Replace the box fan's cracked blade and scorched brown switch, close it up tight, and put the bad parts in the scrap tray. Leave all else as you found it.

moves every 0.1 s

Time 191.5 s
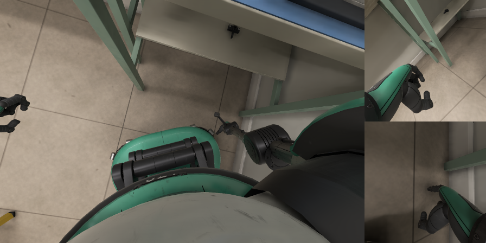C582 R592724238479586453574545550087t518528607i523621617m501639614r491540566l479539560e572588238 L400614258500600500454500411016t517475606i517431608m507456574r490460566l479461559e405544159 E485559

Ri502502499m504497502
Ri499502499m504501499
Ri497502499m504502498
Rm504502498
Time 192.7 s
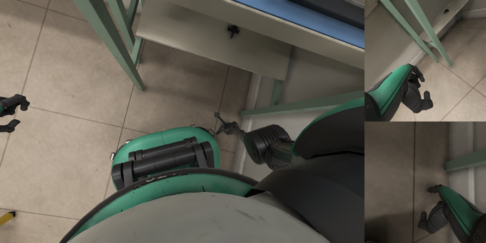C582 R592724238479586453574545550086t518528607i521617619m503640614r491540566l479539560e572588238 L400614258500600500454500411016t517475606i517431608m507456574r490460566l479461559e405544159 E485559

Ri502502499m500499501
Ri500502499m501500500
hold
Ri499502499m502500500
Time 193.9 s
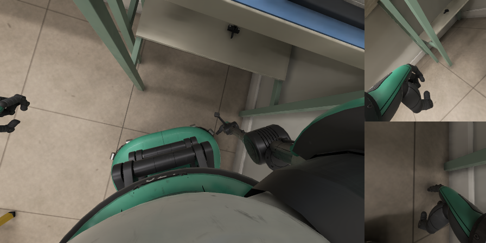C582 R592724238479586453574545550088t517528607i522620618m504641613r491540566l479539560e572588238 L400614258500600500454500411016t517475606i517431608m507456574r490460566l479461559e405544159 E485559

Ri500502499m499495504
Ri501502499m501496503
Ri502502499m504498501
Rm504500499
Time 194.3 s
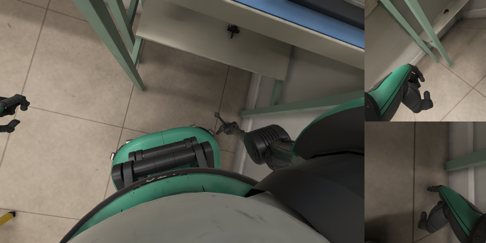C582 R592724238479586453574545550086t517528607i524620618m502638615r491540566l479539560e572588238 L400614258500600500454500411016t517475606i517431608m507456574r490460566l479461559e405544159 E485559

Ri499502499m504502498
Ri497502499m504503498
Ri497502499
Ri497502499
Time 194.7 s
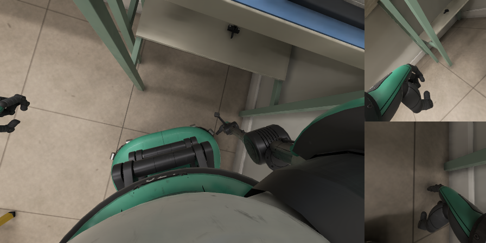C582 R592724238479586453574545550089t518528607i523621617m506642612r491540566l479539560e572588238 L400614258500600500454500411016t517475606i517431608m507456574r490460566l479461559e405544159 E485559

Ri497502499m501497503
Rm499496503
Rm498495504
Ri499502499m498495504
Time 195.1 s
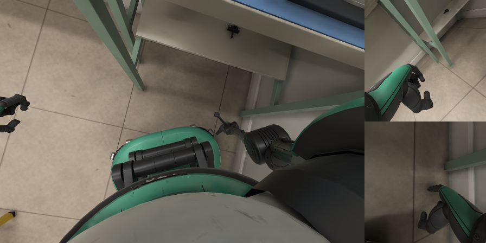C582 R592724238479586453574545550088t517528607i522620617m503641613r491540566l479539560e572588238 L400614258500600500454500411016t517475606i517431608m507456574r490460566l479461559e405544159 E485559

Ri500502499m500495503
R500499500i501501499m503497502
R500498500i501502499m504499501
R500497500m504500500
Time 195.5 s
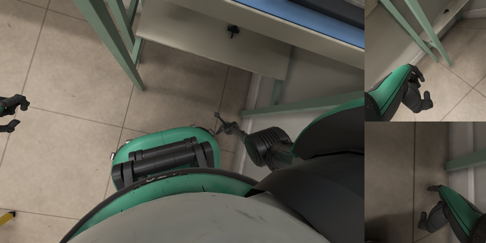C582 R592723238479586453574545550087t517528607i524620617m503639615r491540566l479539560e573588235 L400614258500600500454500411016t517475606i517431608m507456574r490460566l479461559e405544159 E485559

R500497500i499501500m504501499
R500497500i497500500m504501498
R500497500
R501497499i497500500m502499500
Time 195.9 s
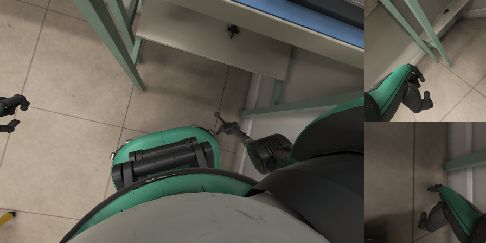C582 R592722238479586453574545550088t518528607i523620618m506641612r491540566l479539560e575587230 L400614258500600500454500411016t517475606i517431608m507456574r490460566l479461559e405544159 E485559

Ri497502499m500498502
R500499500m498498502
Ri500502499m497498502
Rm498498502
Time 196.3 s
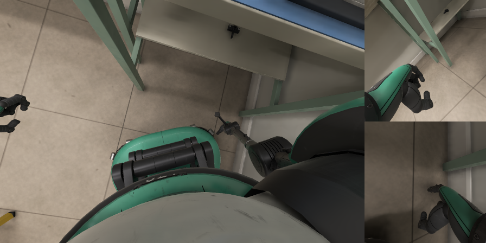C582 R592722238479586453574545550088t517528607i521619618m503641612r491540566l479539560e575587229 L400614258500600500454500411016t517475606i517431608m507456574r490460566l479461559e405544159 E485559

Ri503502499
Ri504502499m502498502
Ri503502499m504498502
Ri500501499m503499501
